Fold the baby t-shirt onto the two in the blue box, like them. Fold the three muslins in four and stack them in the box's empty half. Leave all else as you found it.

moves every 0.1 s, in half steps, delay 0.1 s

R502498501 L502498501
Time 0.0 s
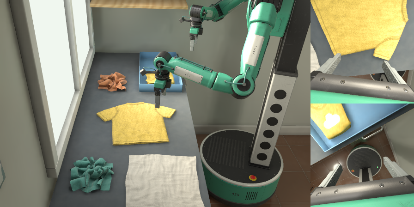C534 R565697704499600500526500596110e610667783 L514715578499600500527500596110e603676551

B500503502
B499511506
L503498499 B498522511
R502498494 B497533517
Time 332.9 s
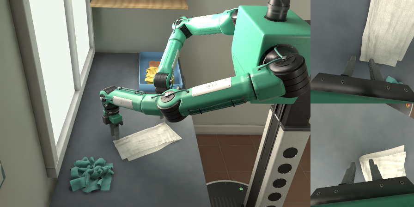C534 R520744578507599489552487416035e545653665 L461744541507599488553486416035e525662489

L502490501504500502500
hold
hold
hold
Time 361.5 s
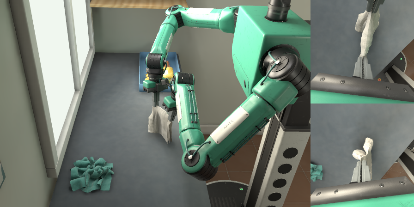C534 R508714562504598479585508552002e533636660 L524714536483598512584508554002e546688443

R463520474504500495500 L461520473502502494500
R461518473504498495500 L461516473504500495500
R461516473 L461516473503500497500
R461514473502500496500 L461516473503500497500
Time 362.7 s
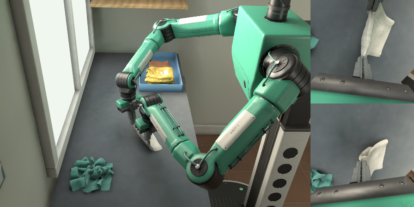C534 R482729546515598487584494554002e518645632 L498729519494598519585495553002e549684430

R468530478504500495500 L470530479505500493500
R469532481505500493500 L472530480505502493500
R471532481505500493500 L472532480505502493500
R471532481505498493500 L471534481505500493500
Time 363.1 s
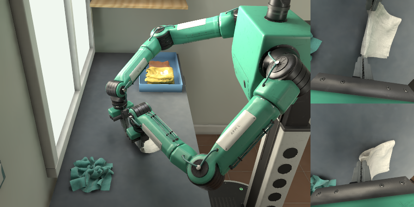C534 R475736541521597491584487553002e516650619 L491736515500597523584488552002e549684429

R473534482505498493500 L473536482504500491500
R473536482506500492500 L473534482506500492500
R473534482506500492500 L473532482506500492500
R478526484505498493500 L478526484505502493500
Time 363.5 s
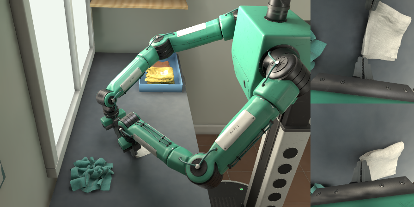C534 R468744537527596494582480553002e515655604 L485744511506596527583480551002e548684431

R487516490504498495500 L485516489504502495500
R494504498 L493506495
R500498500
hold
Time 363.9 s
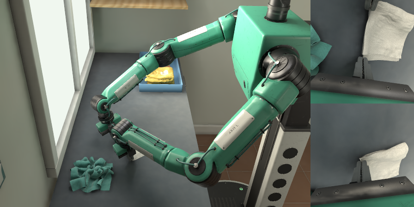C534 R465748535530595497581476554002e516658591 L482747508510595529583476550002e547685433

hold
R504498502
hold
R502498501500500500510 L500498500500500500510
R500496500499500502500 L497498501498500499500
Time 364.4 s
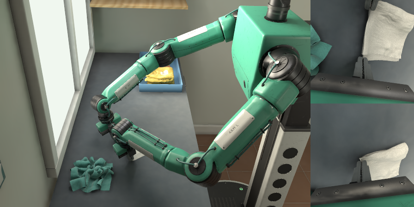C534 R465748535530595497581476554005e516658591 L482747508509595529583477550003e547685433

R499492497496500505514 L494494500497500503515
R495488496494500508500 L492490499494500508500
R492480494493502512506 L491482496493498512506
R493470495491502516500 L493470495490498513500
